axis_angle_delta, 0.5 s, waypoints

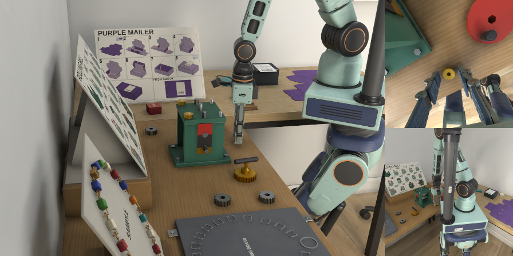R 289 184 30, 0 0 -100, 38 -92 0, 41. Base. Camera -116 1446 633, 37 -83 -41, -91 -42 3

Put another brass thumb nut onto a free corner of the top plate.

position: 0.0 0.0 -0.6; rotation: 0.68 -0.58 -0.46 0.2; gripper: 0.1
base: 0.0 0.0 0.0
